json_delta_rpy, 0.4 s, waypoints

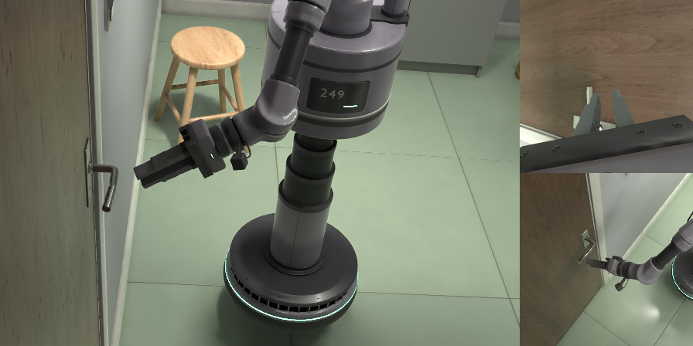R 619 -444 1091, 22 -88 -42, 26 -36 90, 21. Camera 1742 -391 2043, -76 11 -64, 6 99 10

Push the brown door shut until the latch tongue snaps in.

{"arm": {"position": {"x": 0.1, "y": 32.7, "z": 13.8}, "rotation": {"roll": 0.6, "pitch": 0.2, "yaw": -0.3}, "grip": 0.82}}
